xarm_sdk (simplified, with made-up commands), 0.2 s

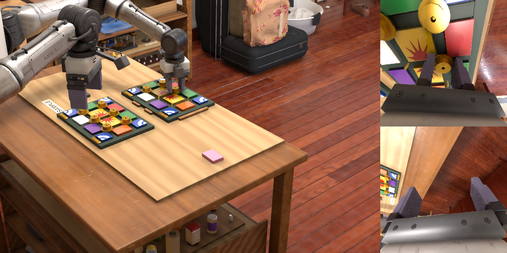R 460 -202 358, 0 0 -100, 0 -100 0, 94. L 517 496 49, 0 0 -100, 86 52 0, 33. Base. Camera 941 -1415 991, -17 85 -49, 98 19 -1
right.set_servo_cartesian([459.9, -202.5, 358.3, 180.0, 0.0, 0.0])
right.set_gripper_position(850)
left.set_servo_cartesian([517.5, 496.1, 48.7, -179.9, 0.0, 121.1])
left.set_gripper_position(302)
base.move(0.0, 0.0, 0.0)

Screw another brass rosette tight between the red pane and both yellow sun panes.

right.set_servo_cartesian([460.2, -202.6, 358.6, 180.0, 0.0, 0.0])
left.set_servo_cartesian([518.0, 495.7, 48.6, -179.9, 0.0, 130.8])
left.set_gripper_position(148)
base.move(0.1, -0.1, 0.0)
